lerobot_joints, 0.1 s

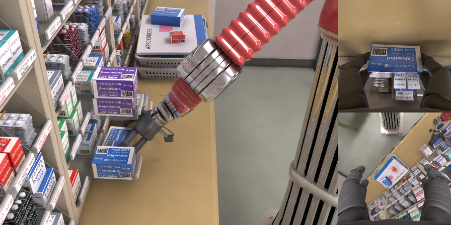R joints 104 -2 -68 59 92 -115 -26, 516 50 642, 0 0 -100, 0 100 0, 126, tips 18 -74 147, 18 74 147, -18 74 147, -18 -74 147. L joints 18 55 -67 83 -10 -56 27, 437 520 42, 55 50 -67, -68 74 0, 99, tips 18 60 147, 18 -56 147, -18 -56 147, -18 58 147. Torso joints 704. Camera -354 1009 806, 62 -53 -58, -66 -76 -1
{"right_j1.pos": 103.9, "right_j2.pos": -1.9, "right_j3.pos": -68.0, "right_j4.pos": 59.4, "right_j5.pos": 91.6, "right_j6.pos": -115.4, "right_j7.pos": -25.6, "right_grip.pos": 100, "right_thumb_x.pos": 18.4, "right_thumb_y.pos": -73.8, "right_thumb_z.pos": 146.7, "right_index_x.pos": 18.4, "right_index_y.pos": 73.6, "right_index_z.pos": 146.7, "right_middle_x.pos": -18.4, "right_middle_y.pos": 73.6, "right_middle_z.pos": 146.7, "right_ring_x.pos": -18.4, "right_ring_y.pos": -73.7, "right_ring_z.pos": 146.7, "left_j1.pos": 17.9, "left_j2.pos": 54.6, "left_j3.pos": -66.8, "left_j4.pos": 83.1, "left_j5.pos": -10.1, "left_j6.pos": -55.9, "left_j7.pos": 26.8, "left_grip.pos": 79, "left_thumb_x.pos": 18.4, "left_thumb_y.pos": 59.7, "left_thumb_z.pos": 147.4, "left_index_x.pos": 18.4, "left_index_y.pos": -55.6, "left_index_z.pos": 147.0, "left_middle_x.pos": -18.4, "left_middle_y.pos": -56.5, "left_middle_z.pos": 147.0, "left_ring_x.pos": -18.4, "left_ring_y.pos": 58.1, "left_ring_z.pos": 146.6, "t1.pos": 703.9}

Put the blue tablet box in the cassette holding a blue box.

{"right_j1.pos": 103.9, "right_j2.pos": -1.9, "right_j3.pos": -68.0, "right_j4.pos": 59.5, "right_j5.pos": 91.7, "right_j6.pos": -115.4, "right_j7.pos": -25.6, "right_grip.pos": 100, "right_thumb_x.pos": 18.4, "right_thumb_y.pos": -73.8, "right_thumb_z.pos": 146.7, "right_index_x.pos": 18.4, "right_index_y.pos": 73.6, "right_index_z.pos": 146.7, "right_middle_x.pos": -18.4, "right_middle_y.pos": 73.6, "right_middle_z.pos": 146.7, "right_ring_x.pos": -18.4, "right_ring_y.pos": -73.6, "right_ring_z.pos": 146.7, "left_j1.pos": 16.9, "left_j2.pos": 55.4, "left_j3.pos": -66.7, "left_j4.pos": 86.7, "left_j5.pos": -10.4, "left_j6.pos": -58.7, "left_j7.pos": 27.1, "left_grip.pos": 67, "left_thumb_x.pos": 18.4, "left_thumb_y.pos": 53.4, "left_thumb_z.pos": 148.2, "left_index_x.pos": 18.4, "left_index_y.pos": -42.7, "left_index_z.pos": 147.8, "left_middle_x.pos": -18.4, "left_middle_y.pos": -43.5, "left_middle_z.pos": 147.9, "left_ring_x.pos": -18.4, "left_ring_y.pos": 42.6, "left_ring_z.pos": 147.6, "t1.pos": 703.9}
